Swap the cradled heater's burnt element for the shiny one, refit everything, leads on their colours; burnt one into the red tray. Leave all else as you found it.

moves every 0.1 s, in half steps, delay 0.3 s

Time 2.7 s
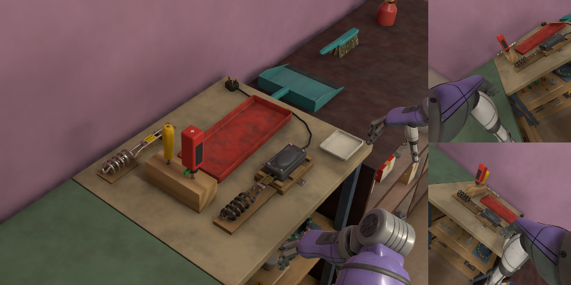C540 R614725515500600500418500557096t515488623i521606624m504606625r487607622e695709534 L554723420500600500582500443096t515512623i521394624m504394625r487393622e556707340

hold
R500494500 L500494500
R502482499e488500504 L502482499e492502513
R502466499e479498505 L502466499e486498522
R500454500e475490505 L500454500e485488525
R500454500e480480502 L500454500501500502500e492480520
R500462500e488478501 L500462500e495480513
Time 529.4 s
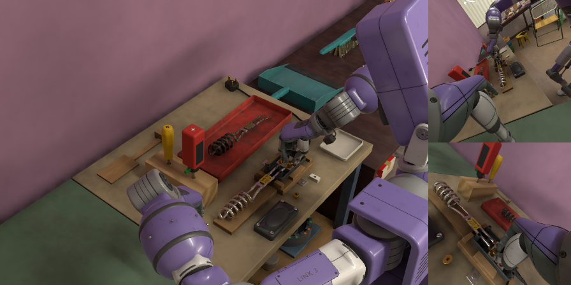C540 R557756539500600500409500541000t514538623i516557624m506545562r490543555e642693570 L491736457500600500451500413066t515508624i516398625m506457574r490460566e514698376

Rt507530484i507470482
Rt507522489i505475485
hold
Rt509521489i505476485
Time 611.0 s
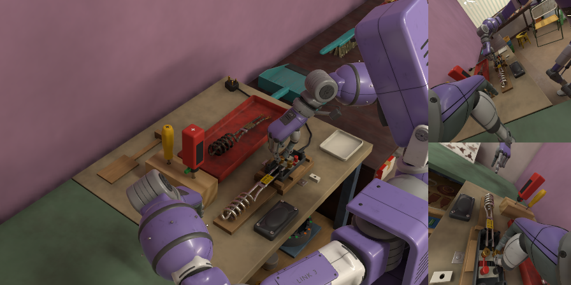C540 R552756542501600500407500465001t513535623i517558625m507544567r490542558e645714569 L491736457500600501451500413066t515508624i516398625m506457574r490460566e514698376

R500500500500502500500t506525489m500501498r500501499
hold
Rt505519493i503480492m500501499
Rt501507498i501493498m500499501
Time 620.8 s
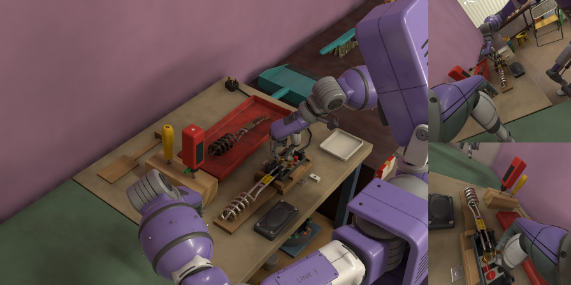C540 R552756542500600500400500496001t512535623i518558625m506545563r490542556e646711569 L491736457500600501451500413066t515508624i516398625m506457574r490460566e514698376

Rt511526489
hold
hold
hold
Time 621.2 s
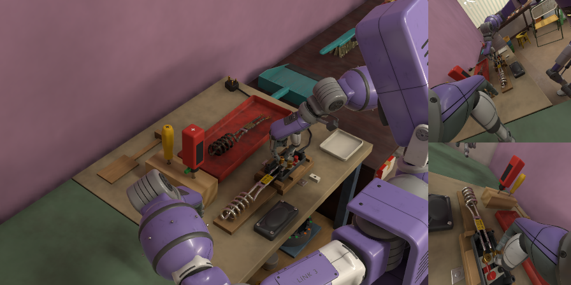C540 R552756542500600500400500497001t513535623i517558625m506545563r490543555e646711569 L491736457500600501451500413066t515508624i516398625m506457574r490460566e514698376

Rt510524490i503479491
R500500500500498500500t505511497i501490497
R501498502500486500500t499500500i501500500
R501498502500468500500t499499500i501501500
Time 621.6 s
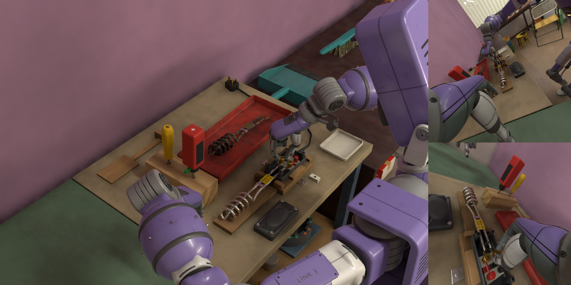C540 R552756542500600500400500497002t514535624i517558625m506545563r490543555e646711569 L491736457500600501451500413066t515508624i516398625m506457574r490460566e514698376

R500500500500448500500t499499500i500501500
R500500500500434500500t500498499i500501499
R500498500500426500500t499497500i500502500
R500498500500428500500
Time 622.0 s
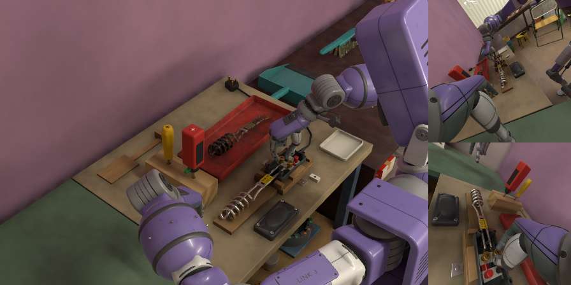C540 R552756542500600500402500480005t514533624i517561625m506545563r490543555e647711569 L491736457500600501451500413066t515508624i516398625m506457574r490460566e514698376

R500500500498454501500t500498500
Rm500500502r500499502
R500500500t500498500i500499500
Rt500498500
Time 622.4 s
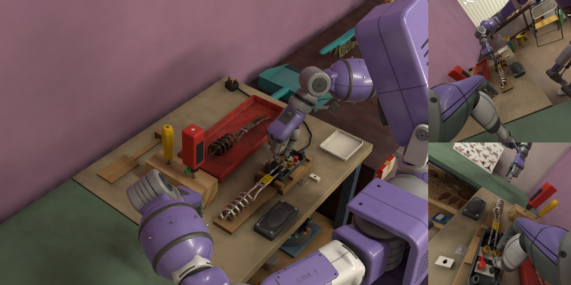C540 R552755542500600500424500435008t514531624i517563625m506545563r490543555e642712569 L491736457500600501451500413066t515508624i516398625m506457574r490460566e514698376

Rt501500501i499498500m500499510r500498509
R503502501502502499500t501503501i499496500
R503502501502504499500i499496500r500499507
R503502501500504500500t501504500i499500500
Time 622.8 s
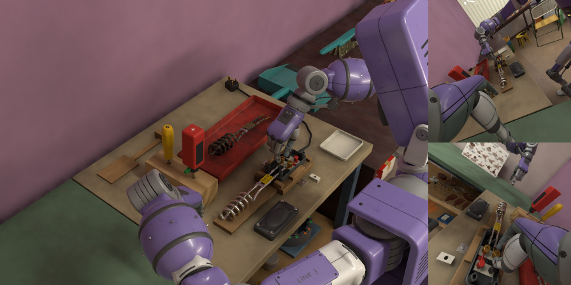C540 R552756542500600499426500433008t514530623i517562625m506545565r490542558e640712569 L491736457500600501451500413066t515508624i516398625m506457574r490460566e514698376

R501502502500504500500t501505500
R501502502500510500500t500501500i500497499
R500500500500518500500t501510497i503485496m500500499r500500499
R500500500500528500500t502521492i505474490m500500497r500500497
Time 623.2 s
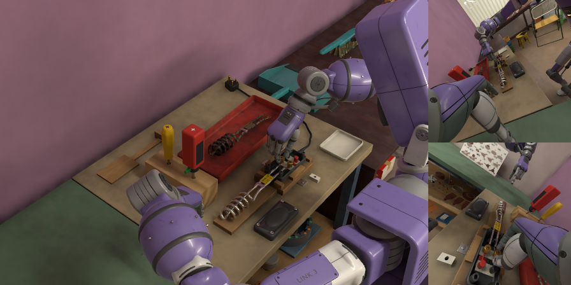C540 R552756542501600500425500434005t515533624i515562626m506544574r490540566e641712569 L491736457500600501451500413066t515508624i516398625m506457574r490460566e514698376

R500500500500538500500t503526488i505470486e521486502
R501500502500542500500t504529487i506469485m500500497r500500497
R499500506501544502500m500500497r500500497
R497500507501542502500t503526488i504472486m500500497
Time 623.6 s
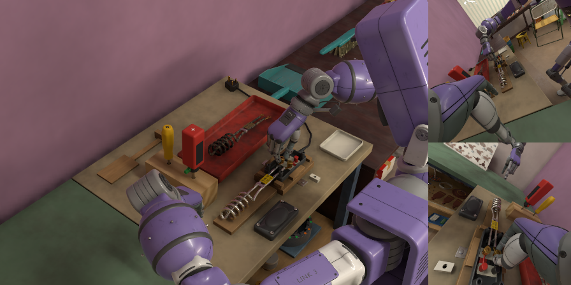C540 R552756542501600500415500447001t515535624i516559626m506544572r490540564e643712569 L491736457500600501451500413066t515508624i516398625m506457574r490460566e514698376

R498500508502542499500t504527487i504473486m500500497r500500497
R499500513502544499500t501522489m500500497r500501497
R499500516503542501500i503479488m500500497
R499502503500488500500
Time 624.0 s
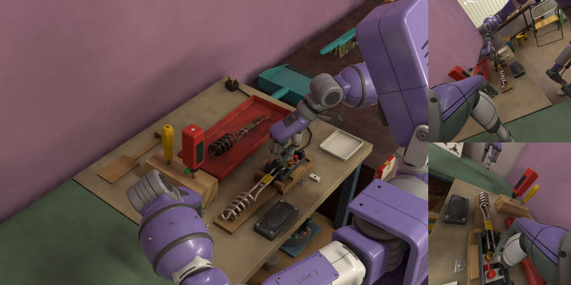C540 R552756540500600499403500476000t516541622i518552624m506544569r490540561e646710569 L491736457500600501451500413066t515508624i516398625m506457574r490460566e514698376

Rt505521490m500500497r500501498
R497500507i503480489
Rt504521490m500501498
Ri503484491r500501499
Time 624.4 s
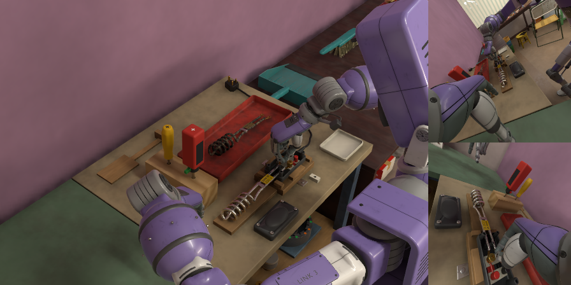C540 R553756540501600499402501483000t514542622i518550623m507544566r490541558e647711569 L491736457500600501451500413066t515508624i516398625m506457574r490460566e514698376

R498500504500494500500m500501499
R498500504501482502500
R498500501501472502500r500501500
R498500501500468500500
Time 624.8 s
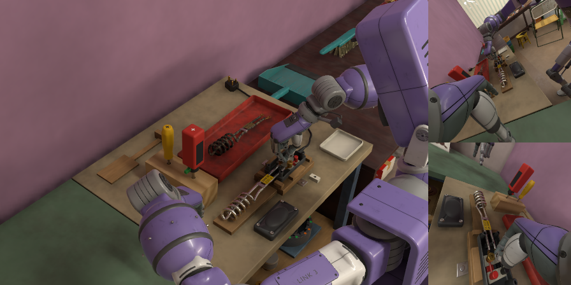C540 R553756540501600498402501481000t514542622i518546621m507545563r490542556e647710569 L491736457500600501451500413066t515508624i516398625m506457574r490460566e514698376

R497498499500468500500t505524489i503483491
R496498498501468502500t502497502i498511504m500498505r500498505
R496498498501468502500t504509498i500500501m500498510r500497509
R497498499500466500500t503499501i498510503m500499511r500497509
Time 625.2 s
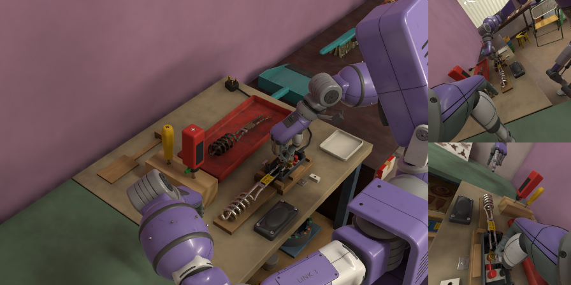C540 R553756539501600499407501463000t512540622i518546621m507545563r490543556e646711569 L491736457500600501451500413066t515508624i516398625m506457574r490460566e514698376

R496500498500466500500t503512496i501495498m500500505r500499504
R496500498500468500500t503522491i503483492m500501498r500501498e478498500
R498500497500476500500t504529486i505475487m500500497r500500497
Rm500500497r500500497
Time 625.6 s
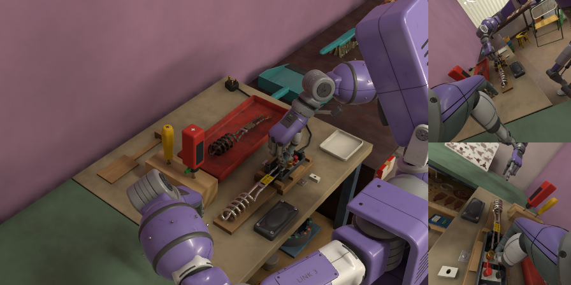C540 R553756539501600499419501442000t515539624i517553624m507543573r490540565e643711569 L491736457500600501451500413066t515508624i516398625m506457574r490460566e514698376

Rm500500497r500500497
Rt499499501i499506503m500500504r500500504
R500500500t499501501i499504503
Ri500503502
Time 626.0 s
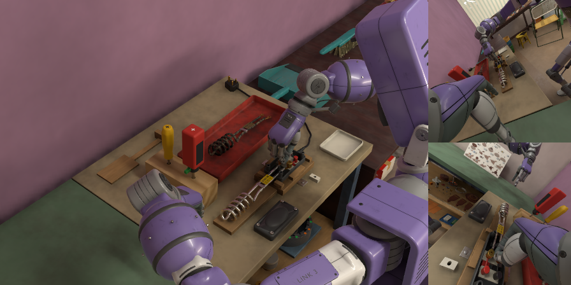C540 R553756539501600500427501432000t516541623i517549623m507544570r490540562e640711569 L491736457500600501451500413066t515508624i516398625m506457574r490460566e514698376

Rt500506498i501495498
Rt502518492i504482492m500500498r500500498
Rt503529485i505472485m500500497r500500497
R499500498t503530485i506473485m500500497
R497500495t502522489i504481490m500500497r500500497
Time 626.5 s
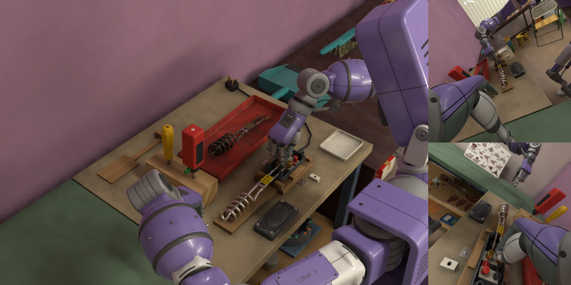C540 R553756538501600500427501432000t515540625i517553626m507544574r490540566e640711569 L491736457500600501451500413066t515508624i516398625m506457574r490460566e514698376

R493498493t501513494i502490495m500500497r500500497
R493496493t500504498i501499500m500500497
R493496493t500502499i500502501m500500497r500501497
Rm500500497
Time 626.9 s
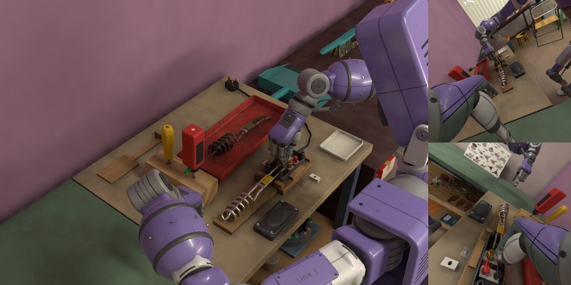C540 R553756538501600500427501432000t515541624i517550624m507544571r490540563e640711569 L491736457500600501451500413066t515508624i516398625m506457574r490460566e514698376

Rt500501499
Rm499500500r500500501
Rm500500501
R500498500i501499499m500500502
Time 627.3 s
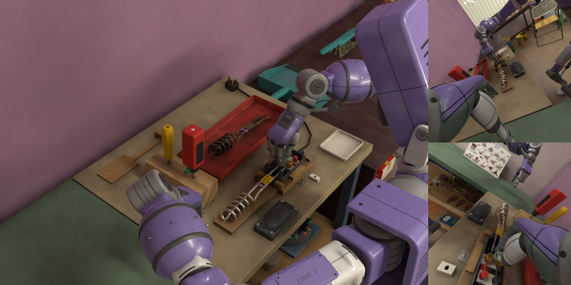C540 R552755537501600500427501432000t515541623i517553625m507544567r490541559e639711569 L491736457500600501451500413066t515508624i516398625m506457574r490460566e514698376

R500492500t500502499r500500501
R500484500t499495501i500502501m500500507r500499506
R500482500t499497501i499501501r500499506
R500486500i499500501
R500492500t500501501i500498500
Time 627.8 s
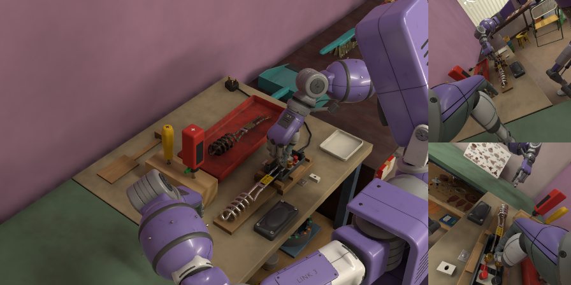C540 R552755537501600500427501432000t515540623i518553625m506544568r490541560e639711569 L491736457500600501451500413066t515508624i516398625m506457574r490460566e514698376

Rt500502500
Rt500503500i500498499
Rt500504500
R503502501500492500500t500495500i499507500
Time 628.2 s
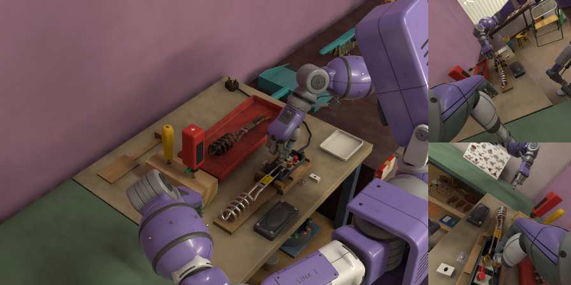C540 R552752537501600500427501432000t515537624i517554626m506544574r490540566e639710569 L491736457500600501451500413066t515508624i516398625m506457574r490460566e514698376

R508502502500480500500t500489500i498513500
R513500501500470500500
R513500501500468500500t500493500i499507500
R513500501499466503500
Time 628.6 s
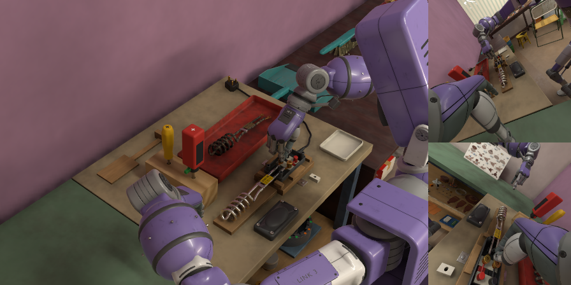C540 R552752537501600500429501430000t515539624i516554626m506544574r490540566e639710569 L491736457500600501451500413066t515508624i516398625m506457574r490460566e514698376

R513502501499466503500
R513502501500468500500
R513500501500468500500e483492500
R510500500500474500500e487496499
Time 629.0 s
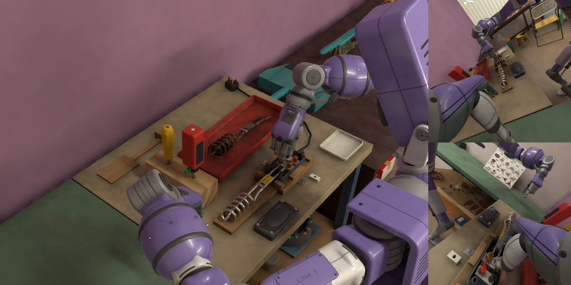C540 R555752538500600500447500415010t515529624i515564626m506544574r490540566e637711569 L491736457500600501451500413066t515508624i516398625m506457574r490460566e514698376

Re493498500
hold
hold
hold
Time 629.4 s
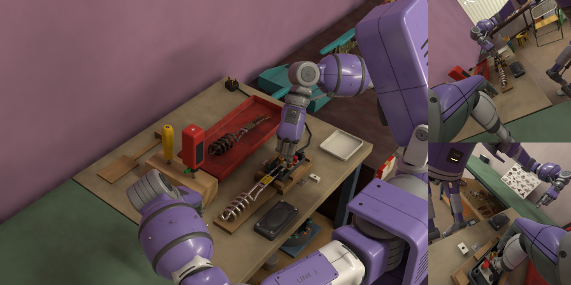C540 R557752538500600500467500406010t515529624i515564626m506544574r490540566e634711569 L491736457500600501451500413066t515508624i516398625m506457574r490460566e514698376

hold
R497506499500498500500
R496512501501494502500
R497516499
R500514500
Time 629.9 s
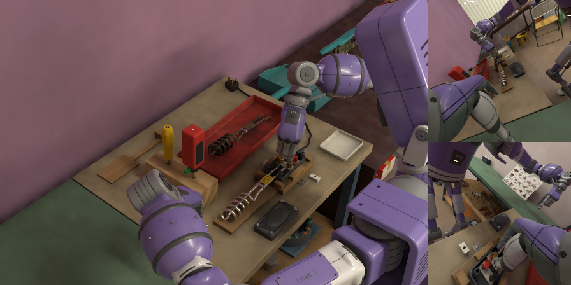C540 R557752538500600500468500405010t515529624i515564626m506544574r490540566e634711569 L491736457500600501451500413066t515508624i516398625m506457574r490460566e514698376

R500512500
R500508500
R500504500
hold
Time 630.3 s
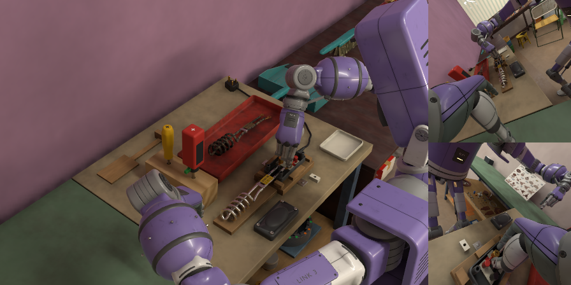C540 R557755538500600500471500404010t515529624i515564626m506544574r490540566e633712568 L491736457500600501451500413066t515508624i516398625m506457574r490460566e514698376

R500500500
hold
Rt500503500i500496500
Rt500505500i500494500
Rt500505500
R500500500500502500500t500505500i500498499
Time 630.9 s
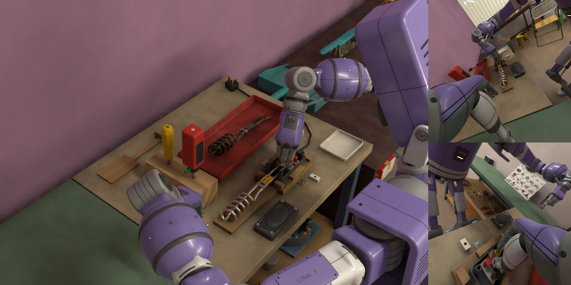C540 R557756538500600500471500404010t515529624i515564626m506544574r490540566e633713568 L491736457500600501451500413066t515508624i516398625m506457574r490460566e514698376

Rt500504500i500499499
Rt500504499i501492498
Rt502513495i503482494m500500498r500500498
R500500500500502500500t503522491i505474490m500500497r500500497
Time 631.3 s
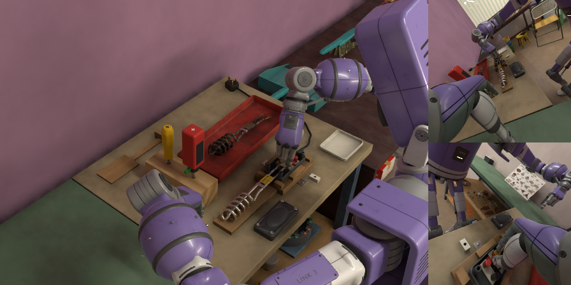C540 R557756538499600500470500405004t515533624i515561626m506544574r490540566e633713568 L491736457500600501451500413066t515508624i516398625m506457574r490460566e514698376

Rt503524490i505473488m500500497
R500500500500506500500m500500497r500500497
R500500500500514500500t502524490i505475489m500500497r500500497
R500500500500524500500m500500497
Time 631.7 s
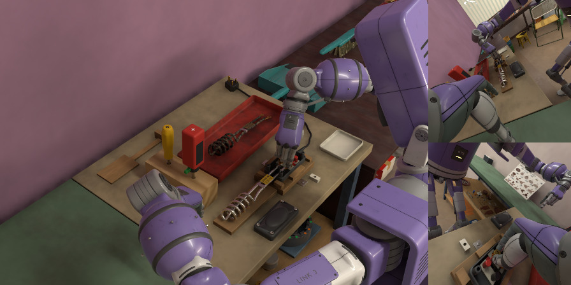C540 R557756538500600500469500405002t515534624i516559625m507544572r490540564e633713568 L491736457500600501451500413066t515508624i516398625m506457574r490460566e514698376

R502500499500530500500m500500497r500501497
R500500500500534500500
R500500500500536500500m500500497r500501497
R501500502500536500500
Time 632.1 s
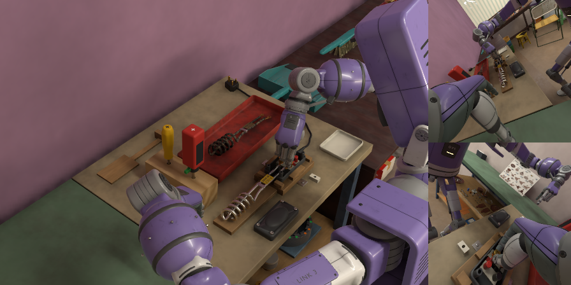C540 R557756538500600500459500409001t515535624i516558625m507544569r490540561e636713569 L491736457500600501451500413066t515508624i516398625m506457574r490460566e514698376

R499500503500534500500t507524490m500500497r500501498
R498500501500534500500e523488501
R498500501500534500500
R499500503500528500500t510524490m500501498r500501499
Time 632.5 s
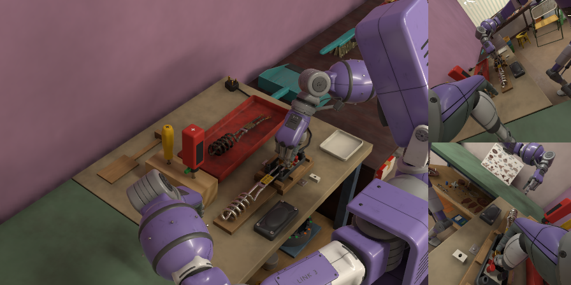C540 R557756537500600500437500422001t511535624i516558625m507544566r490542557e642713569 L491736457500600501451500413066t515508624i516398625m506457574r490460566e514698376

R499500503500518500500
R499500503500512500500t512525490i504478490
R500500500500498500500
hold
